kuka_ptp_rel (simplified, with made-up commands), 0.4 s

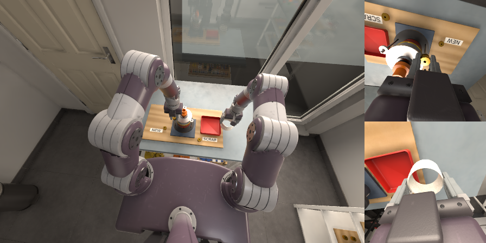R joints 7 48 28 80 0 24 -7, 483 -241 104, 0 0 -100, -1 -100 0, 84. L joints -13 24 35 95 0 25 -167, 422 105 194, 0 0 -100, -1 100 0, 25. Torso joints 846. Base. Head 7 60. Camera 10 7 885, 49 6 -87, 12 -99 0

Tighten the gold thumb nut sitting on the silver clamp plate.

R: GRIP(74.2)
L: PTP_REL {A1 0.04, A2 0.20, A3 -0.13, A4 -0.21, A5 0.08, A6 0.39, A7 -0.15}
L: GRIP(39.7)
